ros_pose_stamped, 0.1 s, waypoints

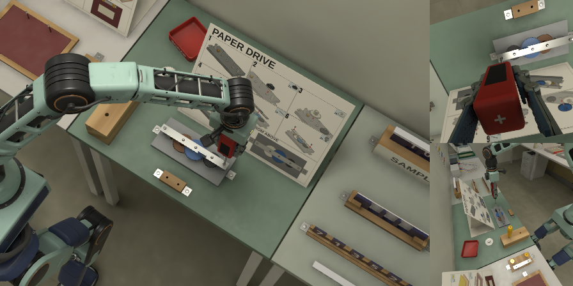R 410 -430 191, 2 0 -100, 1 100 0, 41. Base. Camera -175 -644 1746, 34 15 -93, 52 -85 6
pose: {position: {x: 0.4103, y: -0.4296, z: 0.1913}, orientation: {x: 0.007, y: 1.000, z: -0.001, w: 0.008}}
gripper: {position: 0.0414}
base: {forward: 0.0000, left: 0.0000, turn_left: 0.000}

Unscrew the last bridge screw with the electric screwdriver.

pose: {position: {x: 0.4104, y: -0.4282, z: 0.1993}, orientation: {x: 0.006, y: 1.000, z: -0.001, w: 0.002}}
gripper: {position: 0.0317}
base: {forward: -0.0001, left: 0.0003, turn_left: 0.000}
